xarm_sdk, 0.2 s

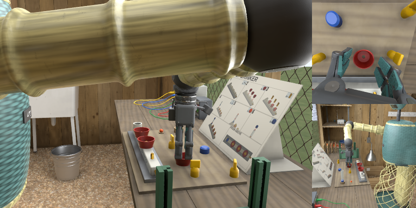R 610 119 56, -1 0 -100, -27 -96 0, 71. Base. Camera 368 -652 374, 19 96 -21, 98 -19 1
arm.set_servo_cartesian([610.0, 119.1, 56.1, 179.9, 0.4, -16.0])
arm.set_gripper_position(538)
base.move(0.0, 0.0, 0.0)

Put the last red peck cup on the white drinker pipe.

arm.set_servo_cartesian([609.6, 119.1, 40.9, 179.9, 0.4, -16.0])
base.move(0.1, 0.0, 0.0)
